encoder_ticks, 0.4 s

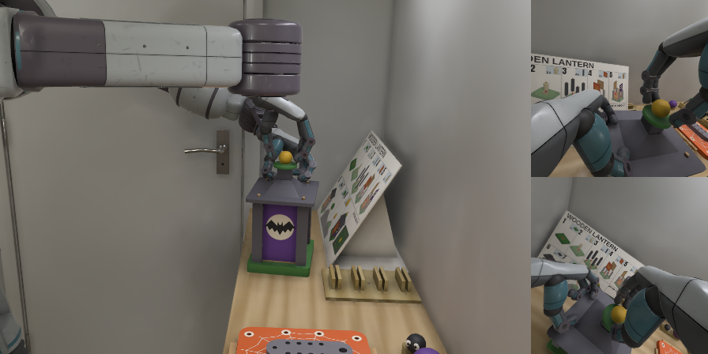R joints 97 -5 -95 88 53 -95 103, 617 301 1105, 0 -1 -100, 98 -18 1, 40, tips 19 28 153, 34 88 154, 9 89 154. L joints 84 73 -98 90 146 -39 -23, 641 367 1016, -20 -66 -72, -96 29 0, 31, tips 25 -22 138, 24 -93 139, 9 -54 91. Torso joints 562. Base. Camera 335 -972 1414, 17 95 -27, 98 -17 2
3156,1995,970,3048,2651,972,3220,40,19,28,153,34,88,154,9,89,154,3004,2874,934,3069,3710,1610,1786,31,25,-22,138,24,-93,139,9,-54,91,562,0,0,2048

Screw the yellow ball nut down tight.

3155,2101,977,3116,2674,1265,2806,40,21,27,153,33,88,155,9,88,155,3004,2873,933,3067,3709,1609,1786,32,24,-22,138,24,-95,140,9,-54,91,561,0,0,2048
